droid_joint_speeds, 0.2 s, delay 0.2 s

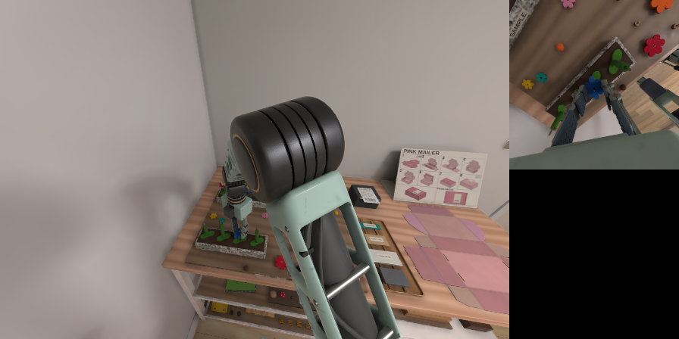R joints -52 31 -15 106 11 45 57, 393 313 127, 0 0 -100, -42 -91 0, 34. Torso joints 387. Base. Camera 5 156 720, 79 19 -58, 24 -97 0

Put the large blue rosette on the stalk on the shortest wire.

[0.00, 0.00, 0.00, 0.00, 0.00, 0.00, 0.00, 0.56, 0.000, 0.000, 0.000, 0.00]
